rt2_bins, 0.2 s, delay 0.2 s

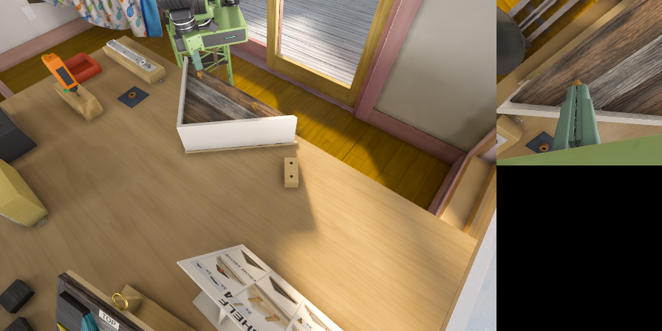R 604 -33 142, 7 7 -99, 96 25 9, 0. Base. Camera 1398 -25 703, -55 9 -83, 23 97 -5

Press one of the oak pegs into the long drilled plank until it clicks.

0 128 127 128 126 130 127 255 128 128 128
